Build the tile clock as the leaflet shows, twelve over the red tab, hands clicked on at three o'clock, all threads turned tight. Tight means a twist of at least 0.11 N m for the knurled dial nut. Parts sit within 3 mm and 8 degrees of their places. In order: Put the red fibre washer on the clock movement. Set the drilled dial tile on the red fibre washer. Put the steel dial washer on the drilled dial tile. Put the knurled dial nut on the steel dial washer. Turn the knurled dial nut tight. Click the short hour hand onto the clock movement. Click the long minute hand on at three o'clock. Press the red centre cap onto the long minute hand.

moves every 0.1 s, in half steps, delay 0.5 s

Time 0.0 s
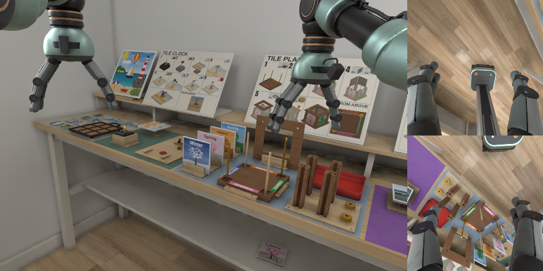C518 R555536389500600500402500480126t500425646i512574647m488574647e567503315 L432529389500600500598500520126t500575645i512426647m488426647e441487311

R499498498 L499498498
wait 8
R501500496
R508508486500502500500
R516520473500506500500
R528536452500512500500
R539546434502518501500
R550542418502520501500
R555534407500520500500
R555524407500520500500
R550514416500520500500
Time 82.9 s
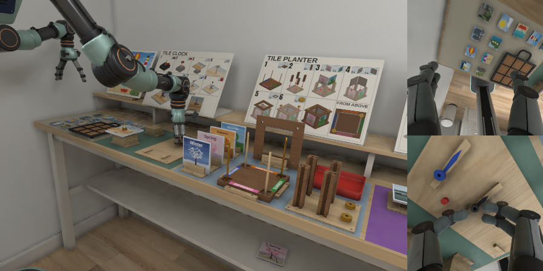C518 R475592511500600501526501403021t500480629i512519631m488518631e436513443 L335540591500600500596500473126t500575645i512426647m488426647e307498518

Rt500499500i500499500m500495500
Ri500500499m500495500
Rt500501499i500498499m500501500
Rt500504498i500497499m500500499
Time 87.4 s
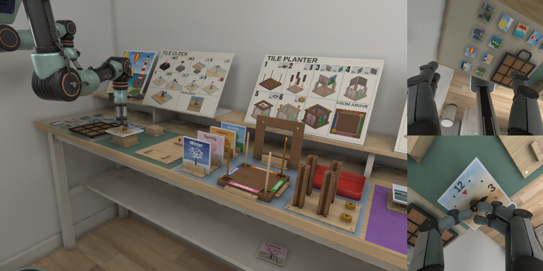C518 R419577515500600500524500403003t500487630i512511631m488504629e398526438 L335540591500600500596500473126t500575645i512426647m488426647e307498518

R498500499t500507496i500490494m500498499
R499502498t500512492i500486491m500494496
R499502498t500517489i500482488m500490494
Rm500492495
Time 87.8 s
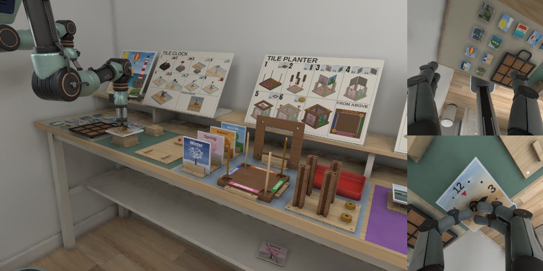C518 R419578515500600500524501403003t500487630i512511631m488504629e398526438 L335540591500600500596500473126t500575645i512426647m488426647e307497518

Rt500517488i500480487m500494497
R499504498t500517488
R499508498
R499512498
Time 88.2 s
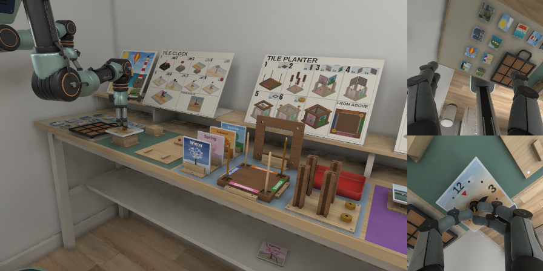C518 R419578515500600501524501403002t500488630i512511631m488501627e398526438 L335540591500600500596500473126t500575645i512426647m488426647e307497518

R499516498
R499520496
R499520496498500501500t500518487i500481490
hold
R499512496
R500504494
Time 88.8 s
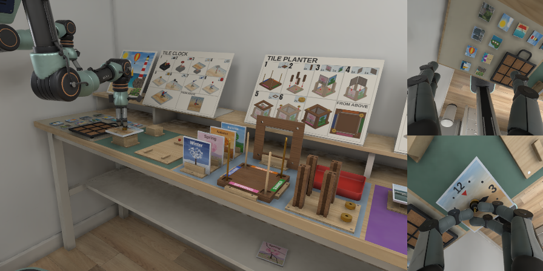C518 R419579515500600501524501403000t500489630i512512631m488498625e397526438 L335540591500600500596500473126t500575645i512426647m488426647e307497518

R500500494
R500498494
R500498494
hold
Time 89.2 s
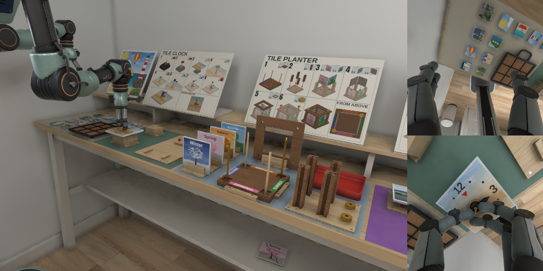C518 R418579516500600501524501403000t500489629i512514631m488497625e397526439 L334540591500600500596500473126t500575645i512426647m488426647e307497518

R499498496i500479488
hold
Rt500513491i500484492m500497498
Rt500505497i500494497m500499499
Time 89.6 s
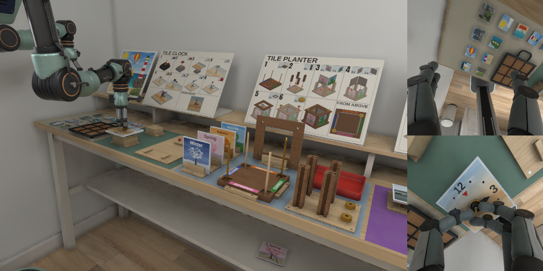C518 R418579515500600500525500403000t500490629i512514632m488498626e397526438 L335540591500600500596500473126t500575645i512426647m488426647e307497518

R499498496t500499500i500501500m500501500
Rt500498500i500503500m500502500
R501494498t500497499i500504500m500503500
R502482499t500496499i500505500m500505500
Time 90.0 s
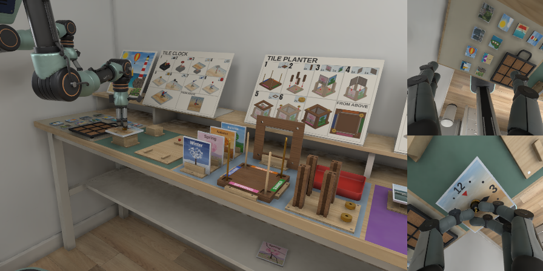C518 R419579515500600500525500403000t500490630i512513632m488498626e397526438 L335540591500600500596500473126t500575645i512426647m488426647e307498518

R510470501t500492500i500507499m500516503
R540464505t500494500i500503499m500516504
R571464512500502500500i500501499m500513504
R600478515500508500500i500499499m500507502
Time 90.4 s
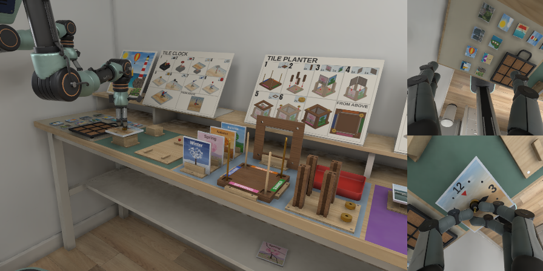C518 R418579515500600500524500403002t500488630i512514632m488499626e398526438 L335540591500600500596500473126t500575645i512426647m488426647e307498518

R616496516500512500500
R622510516500514500500
R618520516502516501500
R614526517502518501500
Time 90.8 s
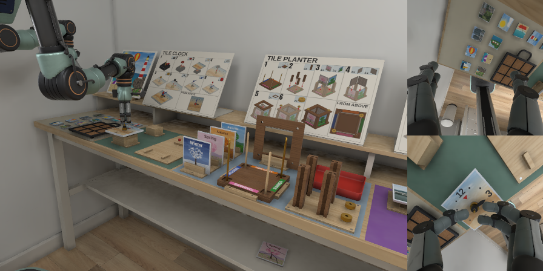C518 R424573516500600500524500403018t500481630i512520631m488513629e402526439 L335540591500600500596500473126t500575645i512426647m488426647e307497518

R612532517501518498500
R608536516501518498500
R596538514501518498500
R582538512501516498500
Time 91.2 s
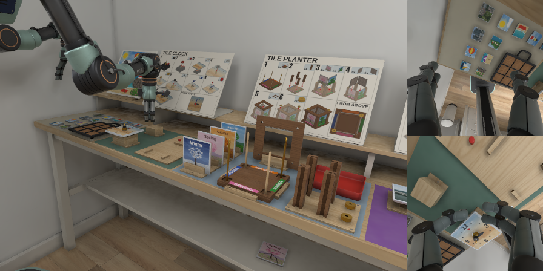C518 R449573520499600500515500401021t500480629i512519631m488518630e423520443 L335540591500600500596500473126t500575645i512426647m488426647e307498518

R560538508501514498500
R536530504501512498500
R516522500501508498500
R504514499
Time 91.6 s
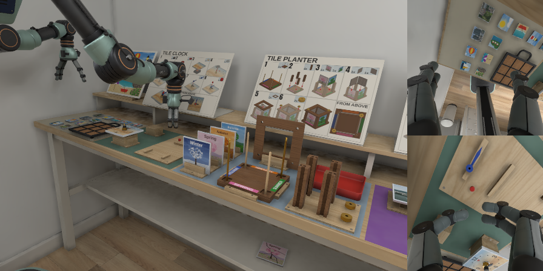C518 R473581523499600500502500400021t500480629i512519631m488518630e434512452 L335540591500600500596500473126t500575645i512426647m488426647e307498518

R498506499
hold
hold
hold
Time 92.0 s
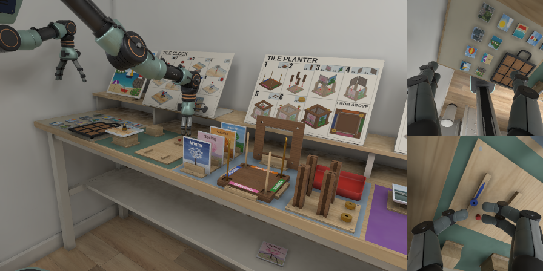C518 R485588525499600500492499400021t500480629i512519631m488518630e439503465 L335540591500600500596500473126t500575645i512426647m488426647e307498518

hold
hold
hold
R495496496
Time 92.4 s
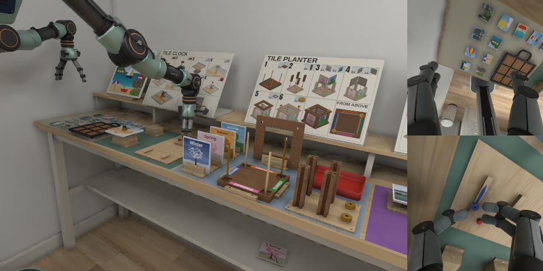C518 R485590525499600500491500400021t500480629i512519631m488518630e439501468 L335540591500600500596500473126t500575645i512426647m488426647e307498518

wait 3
R497498497
R497500497502500499500
R496504499
R497506497
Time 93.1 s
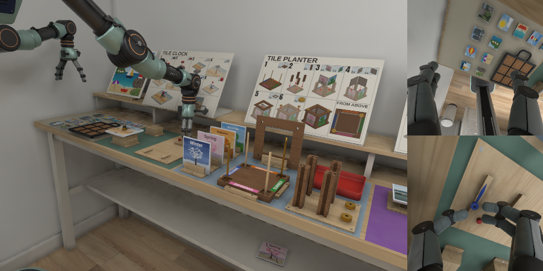C518 R485590525499600500491500400021t500480629i512519631m488518630e439502467 L335540591500600500596500473126t500575645i512426647m488426647e307498518

R496504499
hold
hold
hold
Rt500506500i500495500m500495500
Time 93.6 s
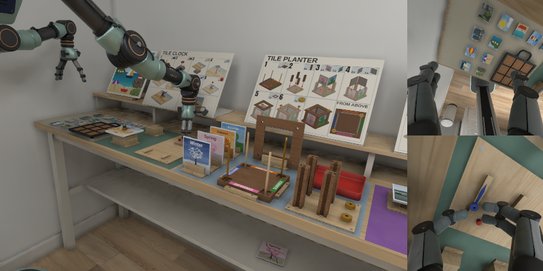C518 R485591525500600501491501400021t500480629i512519631m488518630e439502467 L335540591500600500596500473126t500575645i512426647m488426647e307498518

R497496497500498500500
Ri500495500
R499496498501502498500t500503500i500495500m500495500
Rt500503500i500495500m500495500
R497496497t500503500i500495500
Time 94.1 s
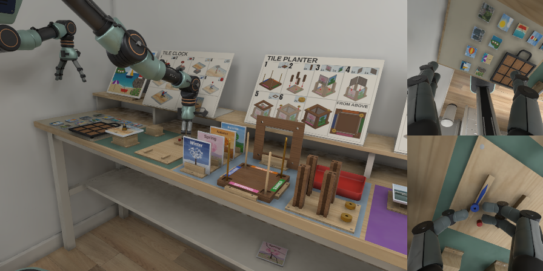C518 R485592525500600501491501400021t500480629i512519631m488518630e439502468 L335540591500600500596500473126t500575645i512426647m488426647e307498518

Rt500498500i500500499m500495500
Ri500500499m500495500
hold
Rt500503499i500497500m500501500
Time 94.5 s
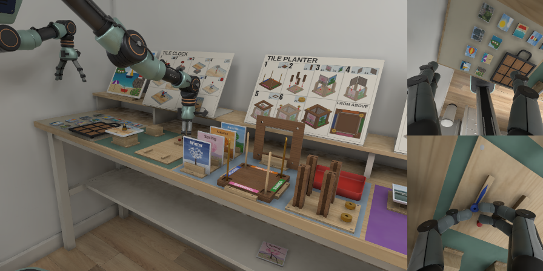C518 R485592525500600501491501400009t500486630i512513631m488512630e439502468 L335540591500600500596500473126t500575645i512426647m488426647e307498518

Rt500506498i500496499m500500499
Rt500504500i500497500m500499500
Rt500502499i500499499
Rt500503498i500497498m500497499
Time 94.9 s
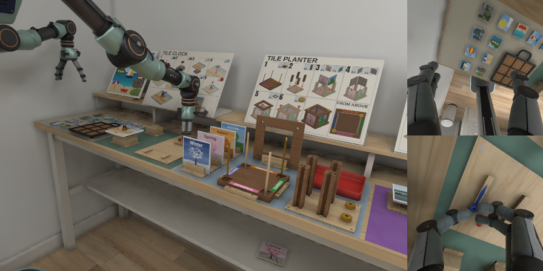C518 R485592525500600501491501400007t500485630i512512630m488506630e438502467 L335540591500600500596500473126t500575645i512426647m488426647e307498518

R497496497t500505496i500495497m500497498
R493482496m500497498
R485468496500498500500t500505497i500494497m500497499
R465458492500492500500
R447454487500486500500i500493497
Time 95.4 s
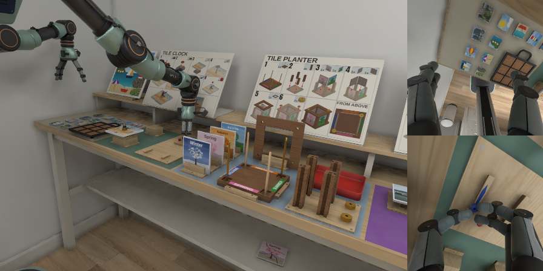C518 R485592525500600501491501400004t500487630i512512631m488505630e438502467 L335540591500600500596500473126t500575645i512426647m488426647e307498518

R430452484500474500500
R411452483500456500500
R395454481499440502500
R385460480498428501500
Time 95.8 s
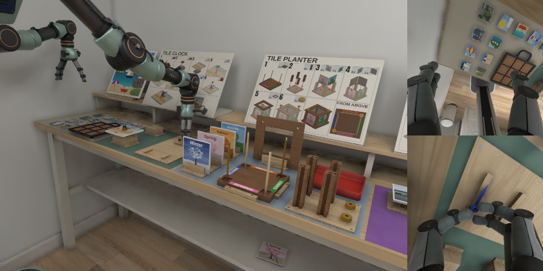C518 R484589525500600501491501400002t500488629i512512631m488502628e438505464 L335540591500600500596500473126t500575645i512426647m488426647e307498518

R381464479498422499500
R381468479500422500500
R382472477499420502500
R386478478499420502500
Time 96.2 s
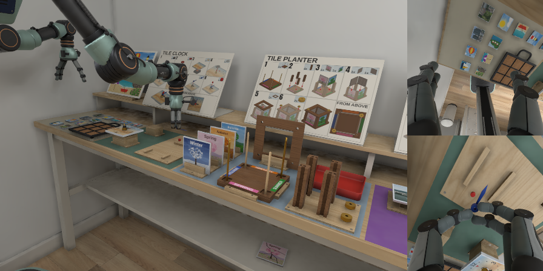C518 R470580523501600501511501401002t500488630i512512631m488501628e434513450 L335540591500600500596500473126t500575645i512426647m488426647e307498518

R395486481498424499500
R413494484498428499500
R439502489500440500500
R467514493500456500500
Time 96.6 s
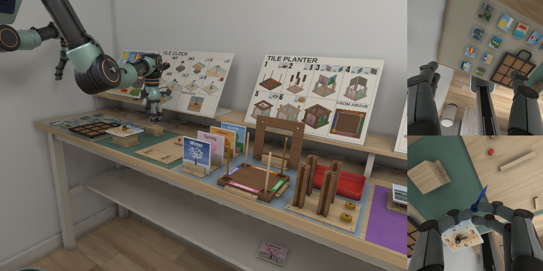C518 R446572518501600501561500421002t500488630i512512631m488501628e423521441 L335540591500600500596500473126t500575645i512426647m488426647e307498518

R490518497499476502500
R501514498498490501500
R502506499
hold
